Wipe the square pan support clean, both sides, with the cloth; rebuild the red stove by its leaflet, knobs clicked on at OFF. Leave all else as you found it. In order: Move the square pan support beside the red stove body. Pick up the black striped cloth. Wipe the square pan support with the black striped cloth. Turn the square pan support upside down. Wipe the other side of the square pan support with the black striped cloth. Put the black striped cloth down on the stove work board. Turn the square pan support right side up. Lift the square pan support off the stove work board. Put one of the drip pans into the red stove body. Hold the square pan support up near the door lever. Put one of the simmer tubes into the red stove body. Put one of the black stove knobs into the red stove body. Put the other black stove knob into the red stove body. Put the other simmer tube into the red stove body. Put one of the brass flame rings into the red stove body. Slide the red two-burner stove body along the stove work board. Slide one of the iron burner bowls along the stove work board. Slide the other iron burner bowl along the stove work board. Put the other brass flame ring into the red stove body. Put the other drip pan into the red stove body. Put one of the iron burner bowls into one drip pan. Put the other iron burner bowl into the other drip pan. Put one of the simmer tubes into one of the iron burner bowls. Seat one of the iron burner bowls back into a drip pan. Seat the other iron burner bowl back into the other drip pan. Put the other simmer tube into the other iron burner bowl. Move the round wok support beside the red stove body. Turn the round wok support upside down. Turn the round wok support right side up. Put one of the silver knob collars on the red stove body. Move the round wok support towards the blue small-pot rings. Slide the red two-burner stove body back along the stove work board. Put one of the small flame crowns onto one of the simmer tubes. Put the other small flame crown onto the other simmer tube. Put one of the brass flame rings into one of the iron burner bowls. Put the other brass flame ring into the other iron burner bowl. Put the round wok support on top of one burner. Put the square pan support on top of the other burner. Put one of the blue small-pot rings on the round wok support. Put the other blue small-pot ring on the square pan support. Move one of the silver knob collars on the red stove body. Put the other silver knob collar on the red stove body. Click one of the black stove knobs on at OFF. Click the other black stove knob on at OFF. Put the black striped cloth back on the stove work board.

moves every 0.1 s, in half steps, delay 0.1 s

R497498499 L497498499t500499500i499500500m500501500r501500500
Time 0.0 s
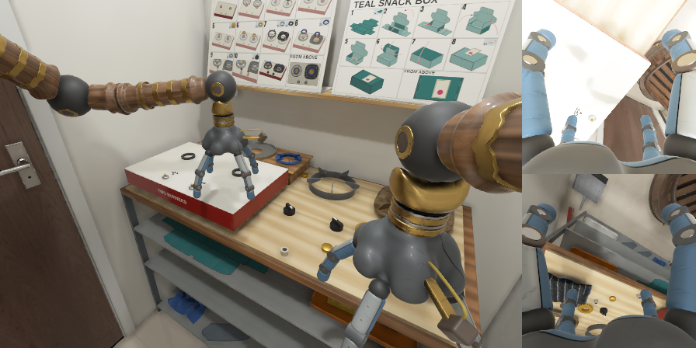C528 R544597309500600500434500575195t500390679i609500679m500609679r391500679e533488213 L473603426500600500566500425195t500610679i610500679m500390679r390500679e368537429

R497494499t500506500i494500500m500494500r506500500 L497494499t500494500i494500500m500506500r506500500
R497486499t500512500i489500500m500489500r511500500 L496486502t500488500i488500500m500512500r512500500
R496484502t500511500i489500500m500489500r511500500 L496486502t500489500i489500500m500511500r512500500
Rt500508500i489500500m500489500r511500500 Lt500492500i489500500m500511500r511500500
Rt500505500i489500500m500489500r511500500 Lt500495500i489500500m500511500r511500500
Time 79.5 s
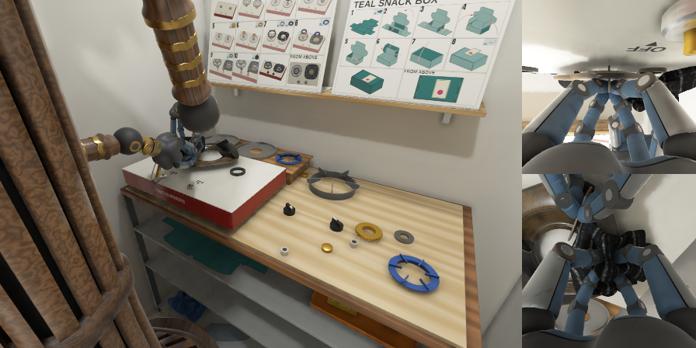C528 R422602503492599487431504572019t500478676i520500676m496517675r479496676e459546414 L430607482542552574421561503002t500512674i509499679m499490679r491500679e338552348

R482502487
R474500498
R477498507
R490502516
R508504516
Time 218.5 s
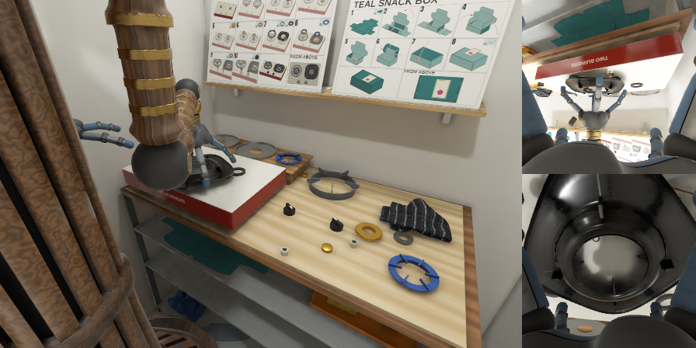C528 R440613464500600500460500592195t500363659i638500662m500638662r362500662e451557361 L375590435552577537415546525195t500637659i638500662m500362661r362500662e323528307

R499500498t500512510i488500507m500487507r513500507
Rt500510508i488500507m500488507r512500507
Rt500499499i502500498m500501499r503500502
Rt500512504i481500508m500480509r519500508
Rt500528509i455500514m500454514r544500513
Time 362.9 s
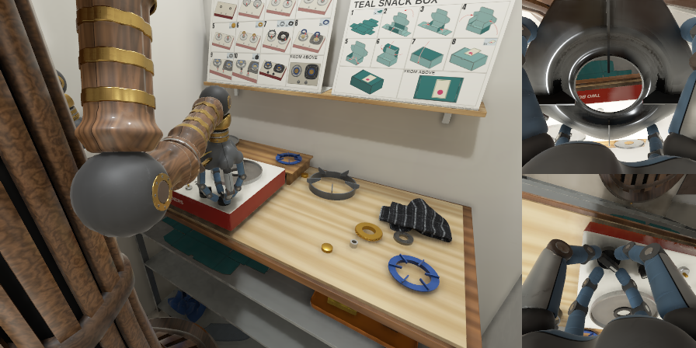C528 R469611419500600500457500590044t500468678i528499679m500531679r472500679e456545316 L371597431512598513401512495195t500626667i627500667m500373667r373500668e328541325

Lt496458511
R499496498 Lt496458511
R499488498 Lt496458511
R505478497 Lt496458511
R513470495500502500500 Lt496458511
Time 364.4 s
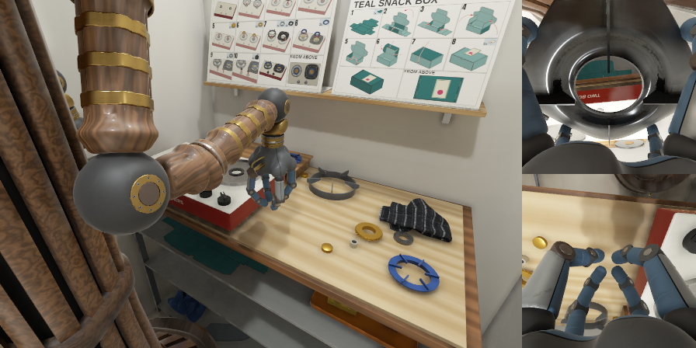C528 R509612408499600500473500596024t500476676i519500675m500520675r480500675e455546319 L371597431512598513401513495195t500626667i627500667m500373667r373500668e328541325

R603526472501514497500 Lt496458511
R604524471501514497500 Lt496458511
R603524472499514498500i501500500 Lt496458511
R603524472498514496500m500501500 Lt496458511
R603524472498512496500 Lt496458511
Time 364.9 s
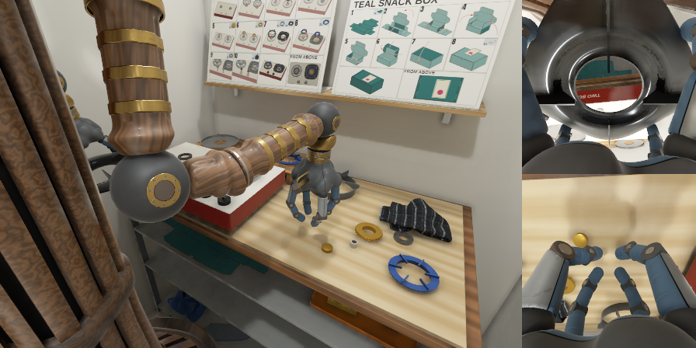C528 R537619399498600500486499599035t500472679i527500679m500527679r473500679e459551332 L371597431512598513401512495195t500626667i627500667m500373667r373500668e328541325

R601526473498512496500 Lt496458511
R587526478498512496500 Lt496458511
R570524482498510496500 Lt496458511
R547520487 Lt496458511
R524516494497504495500 Lt496458511
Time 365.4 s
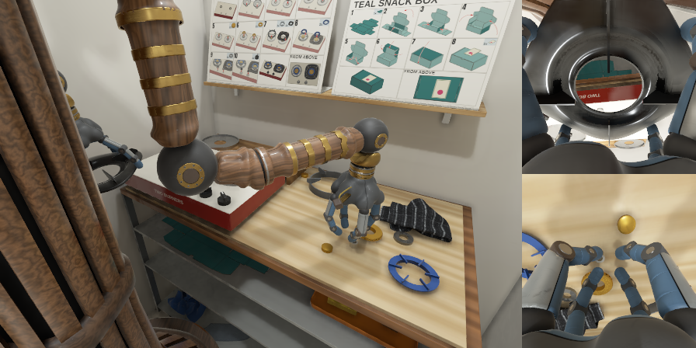C528 R562626392498600501497499600036t500472679i527500679m500528679r473500679e464556359 L371597431512598513401512495195t500626667i627500667m500373667r373500668e328541325

R509508495 Lt496458511
R503502496498500496500 Lt496458511
Lt496458511
Lt496458511
Lt496458511m501566513
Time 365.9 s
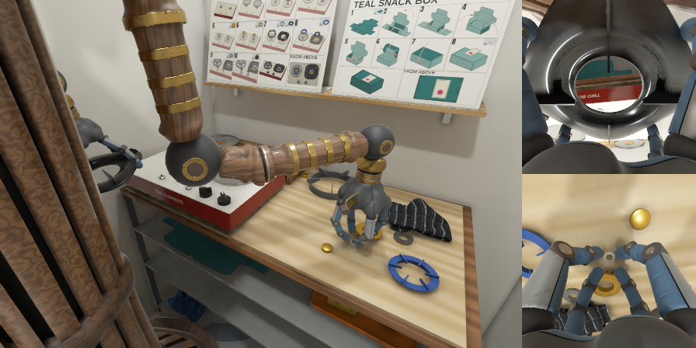C528 R565629391500600500498500600036t500472679i527500679m500528679r473500679e465556365 L371597431512598513401512495195t500626667i627500667m500373667r373500668e328541325

Lt496458511
Lt496458511
R497496499 Lt496458511
Lt496458511
Lt496458511
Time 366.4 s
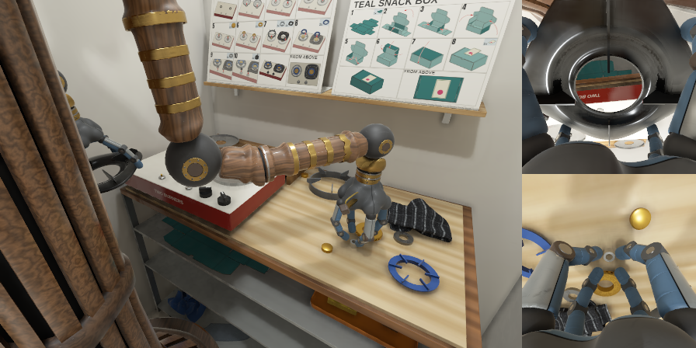C528 R565629392500600500498500600036t500472679i527500679m500528679r473500679e465556365 L371597431512598513401512495195t500626667i627500667m500373668r373500668e328541325

Lt496458511
Lt496458511
Lt496458511
R497504499 Lt496458511
R497512499 Lt496458511
R496520497 Lt496458511
R499524498 Lt496458511
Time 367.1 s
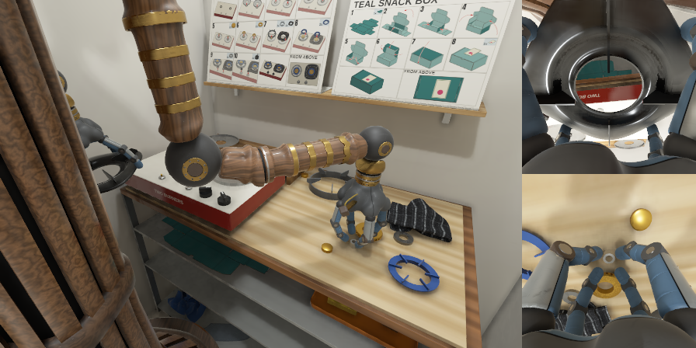C528 R565631392500600500498500600036t500472679i527500679m500528679r473500679e465556365 L371597431512598513401512495195t500626667i627500667m500373668r373500668e328541325

R499520498 Lt496458511
R497512499 Lt496458511
R497506499 Lt496458511
Lt496458511
Lt496458511
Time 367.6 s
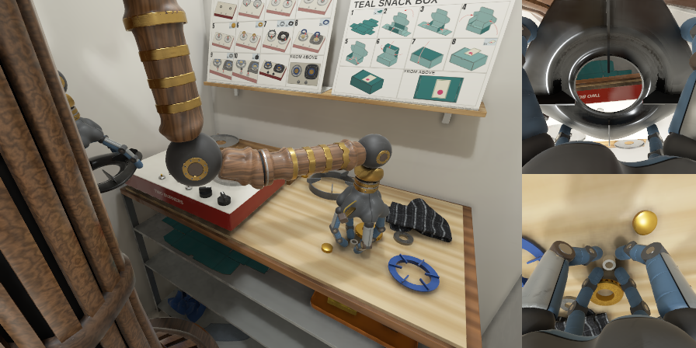C528 R565635392500600500498500600036t500472679i527500679m500528679r473500679e465556365 L371597431512598513401512495195t500626667i627500667m500373668r373500668e328541325

Rt500503500i497500500m500497500r503500500 Lt496458511
Rt500505500i495500500m500495500r505500500 Lt496458511
Rt500505500i495500500m500495500r505500500 Lt496458511
Rt500505500i495500500m500494500r505500500 Lt496458511m500566513
Rt500505500i495500500m500494500r505500500 Lt496458511
Rt500505500i495500500m500494500r505500500 Lt496458511
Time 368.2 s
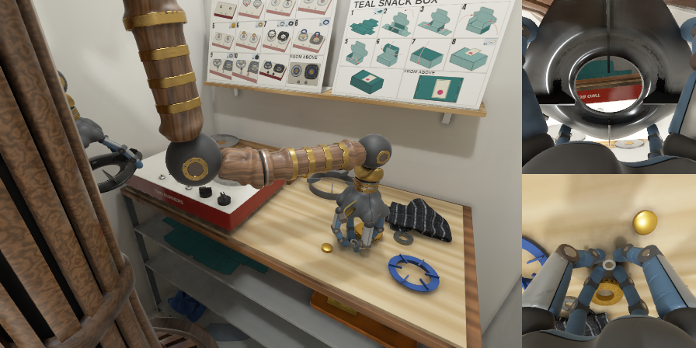C528 R565635392500600500498500600023t500479679i522500679m500522679r478500679e465556365 L371597431512598513401512495195t500626667i627500667m500373668r373500667e328541325

Rt500505500i494500500m500494500r506500500 Lt496458511
Rt500500499i494500500m500499500r506500500 Lt496458511
Rt500503498i496500497m500495497r504500497 Lt496458511
Rt500506496i492500494m500490494r508500494 Lt496458511
Rt500509496i488500492m500486492r513500492 Lt496458511
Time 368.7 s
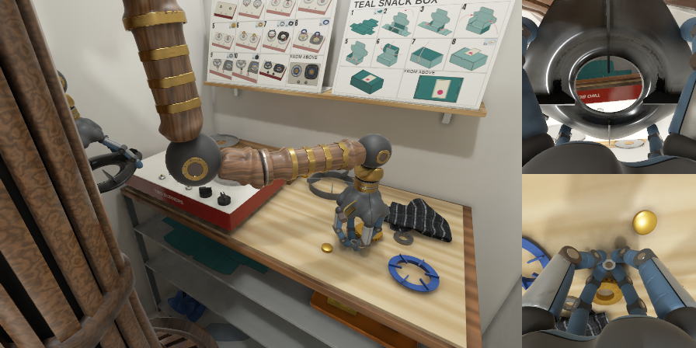C528 R565635392500600500498500600017t500481679i518500680m500518680r482500680e465556365 L371597431512598513401512495195t500626667i627500667m500373668r373500667e328541325

Ri488501493r512500493 Lt496458511
Rm499488494 Lt496458511
Lt496458511m501566513
R497496499 Lt496458511
R497490499 Lt496458511
R494482501 Lt496458511
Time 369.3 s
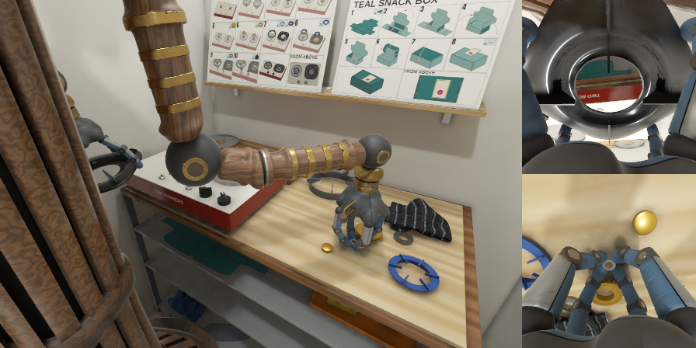C528 R565635392500600500498500600015t500483679i518500679m500518679r482500678e465556365 L371597431512598513401512495195t500626667i627500667m500373668r373500667e328541325

R482472509 Lt496458511
R466466517 Lt496458511
R445462528 Lt496458511
R428462539 Lt496458511
R415464545 Lt496458511
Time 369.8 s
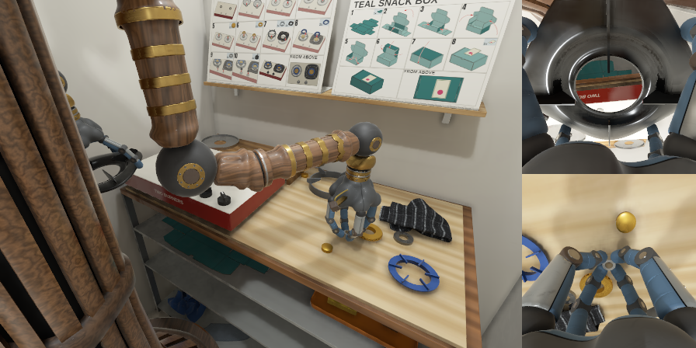C528 R559628396501600499498501600015t500483679i518500679m500518679r482500678e464556352 L371597431512598513401512495195t500626667i627500667m500373668r373500667e328541325

R409466551 Lt496458511
R407468554r511498494 Lt496458511
R407468554 Lt496458511
R407468552 Lt496458511
R409468551 Lt496458511
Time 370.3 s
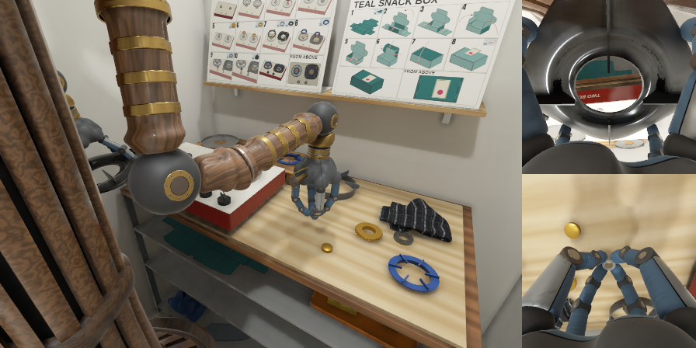C528 R535619410501600499498501600016t500482679i518500678m500517679r482500679e460553337 L371597431512598513401512495195t500626667i627500667m500373668r373500667e328541325

R410468553 Lt496458511
R408468554 Lt496458511
R408468554 Lt496458511
R408470554 Lt496458511
R408476554 Lt496458511
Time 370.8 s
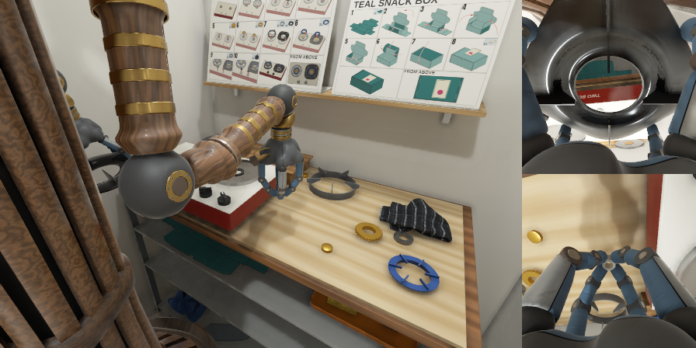C528 R511610424501600500498500600015t500482679i518500678m500517679r482500679e459552334 L371597431512598513401512495195t500626667i627500667m500373668r373500667e328541325

R407484554 Lt496458511
R406490553 Lt496458511
R406494553 Lt496458511
R407498554 Lt496458511
R407500554 Lt496458511
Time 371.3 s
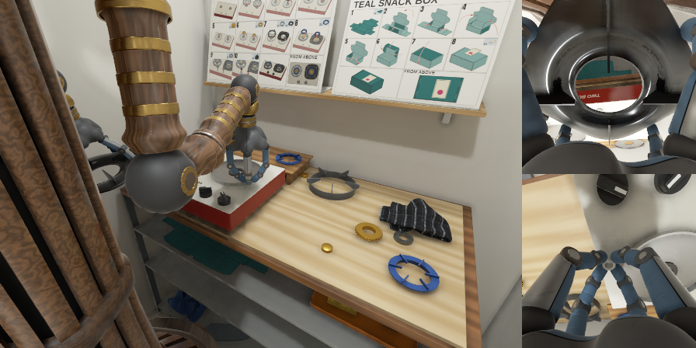C528 R485606439501600500498500600015t500482679i518500678m500517679r482500679e459554340 L371597431512598513401512495195t500626667i627500667m500373668r373500667e328541325

R407500552 Lt496458511
R406498553 Lt496458511
R406498553 Lt496458511
R406498553501500502500 Lt496458511
R407498552 Lt496458511
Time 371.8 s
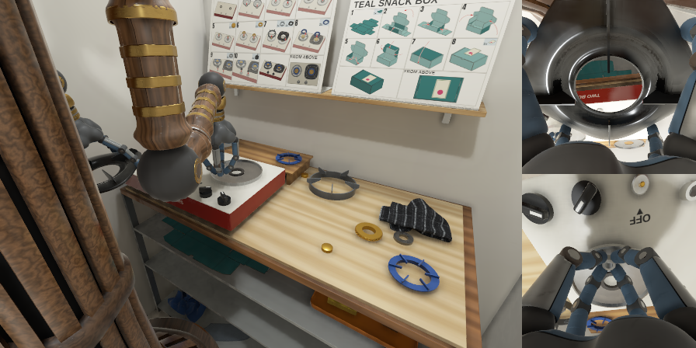C528 R460606454501600500498500600015t500482679i518500678m500517679r482500679e458556352 L371597431512598513401512495195t500626667i627500667m500373668r373500667e328541325

R409500551 Lt496458511
R420504545 Lt496458511
R433510536i489502494 Lt496458511
R454516524 Lt496458511
R473520514 Lt496458511
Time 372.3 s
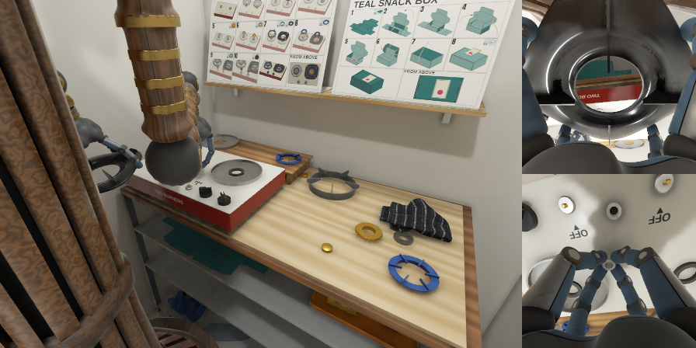C528 R437608467501600499498501600015t500482679i518500678m500517679r482500679e455557367 L371597431512598513401512495195t500626667i627500667m500373668r373500667e328541325

R489520505 Lt496458511
R499518498 Lt496458511
R501512497 Lt496458511
R501506497 Lt496458511
Lt496458511
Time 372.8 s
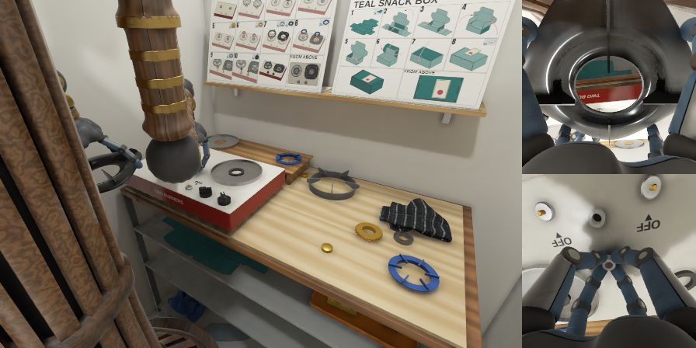C528 R434613469500600500498500600015t500482679i518500678m500517679r482500679e455557369 L371597431512598513401512495195t500626667i627500667m500373668r373500667e328541325

Lt496458511
Lt496458511
Lt496458511
Lt496458511
Lt496458511
R501500497 Lt496458511
Lt496458511
Lt496458511
Lt496458511
Lt496458511
Lt496458511
Rt500504498i494500497m499494497r506499497 Lt496458511
Rt500499500i499500500m500499500r501500500 Lt496458511
Ri501500500m500501500r499500500 Lt496458511
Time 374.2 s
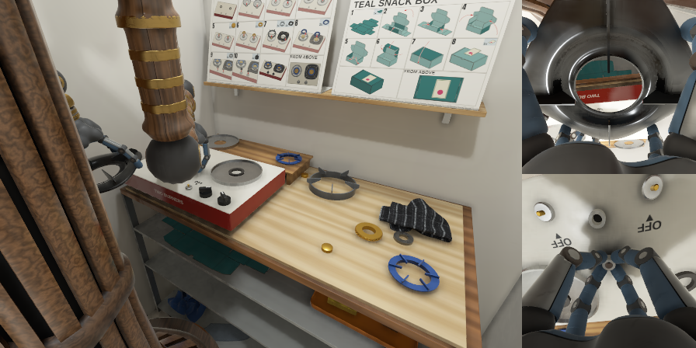C528 R434614469500600500498500600016t500482679i518500679m500518679r482500679e455557368 L371597431512598513401512495195t500626667i627500667m500373668r373500667e328541325

Rt500499500i502500500m500502500r499500500 Lt496458511
Rt500498499i502500499m500502499r498500499 Lt496458511
Rt500497499i503500499m500503499r497500499 Lt496458511
Rt500494500i506500500m500506500r494500500 Lt496458511
Lt496458511
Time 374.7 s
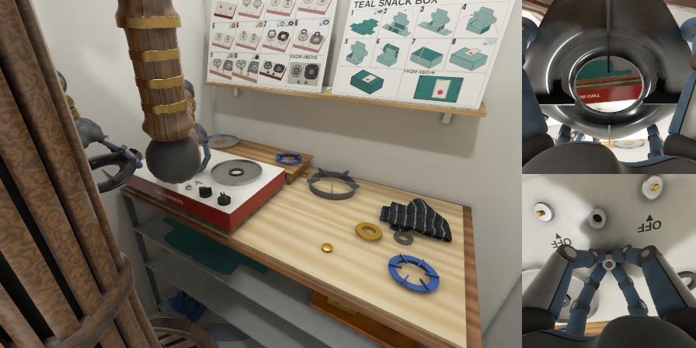C528 R434613469500600500498500600023t500478678i521500678m500521678r479500678e455557368 L371597431512598513401512495195t500626667i627500667m500373668r373500667e328541325

Lt496458511
Lt496458511
R501496497 Lt496458511
R503488496 Lt496458511
R512480494 Lt496458511
R526472489500502500500 Lt496458511
